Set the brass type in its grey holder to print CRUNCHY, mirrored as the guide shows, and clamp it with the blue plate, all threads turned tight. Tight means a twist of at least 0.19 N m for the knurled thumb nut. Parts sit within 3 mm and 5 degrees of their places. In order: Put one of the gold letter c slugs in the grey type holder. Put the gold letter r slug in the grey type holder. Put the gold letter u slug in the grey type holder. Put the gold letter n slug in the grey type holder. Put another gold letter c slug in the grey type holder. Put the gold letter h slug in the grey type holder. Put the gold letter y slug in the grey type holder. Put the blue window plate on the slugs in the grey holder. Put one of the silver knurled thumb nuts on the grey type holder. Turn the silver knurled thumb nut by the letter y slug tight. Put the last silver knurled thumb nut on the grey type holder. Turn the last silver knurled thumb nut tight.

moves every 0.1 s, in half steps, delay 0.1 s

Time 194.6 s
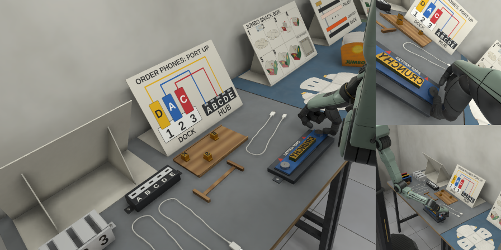C534 R589657455498600502431497573018t518529629i523581630m508552589r486549580e574592360

R472504468t506503498
R506506460t507504498i500500501
R532506476t503502499
R537502509t499500500
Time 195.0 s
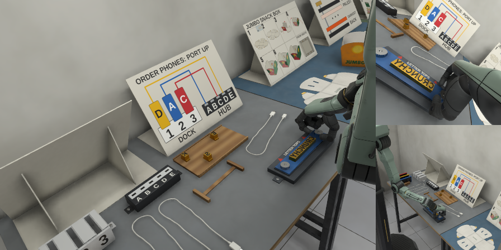C534 R585658448498600503431497572017t523531628i523581630m508552589r486549580e570595353

R538498528
R550498531i499500500
R533500535
R486500538i500495498
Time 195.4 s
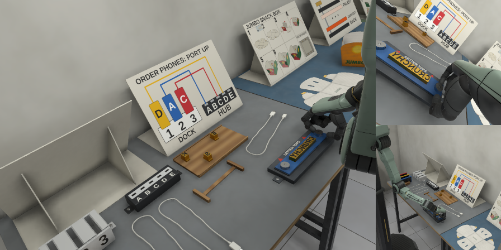C534 R591658450498600503431496572019t523531628i523586632m508552589r486549580e575592359

R460496523
R461496490
R464498473i500501500
R456502471
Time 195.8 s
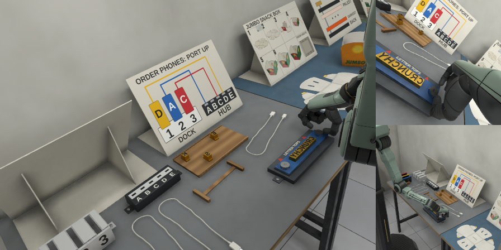C534 R589658456498600502431497573018t520530629i523581630m508552589r486549580e574592360

R474504468t508504498
R506506458t508505498
R532504476t503502499
R537500509t499500500i500499500
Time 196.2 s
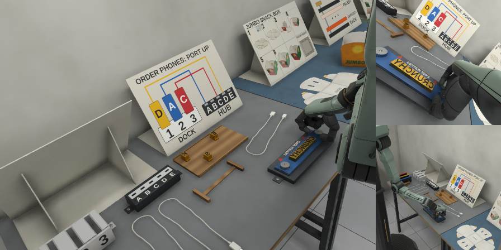C534 R586658448498600503431497573017t523531628i523582630m508552589r486549580e570595353

R538498528
R548498531
R535498537
R490500541i500494499
